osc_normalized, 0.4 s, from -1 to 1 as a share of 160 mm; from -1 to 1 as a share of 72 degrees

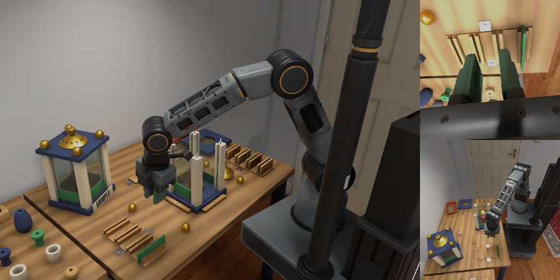R 305 403 924, 10 2 -99, -97 -23 -10, 24. Base. Camera -392 776 1516, 69 -55 -48, -61 -79 2

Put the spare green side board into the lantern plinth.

[-0.293, 0.059, -0.336, -0.013, 0.066, -0.016, 0.50, 0.000, 0.000, 0.000]
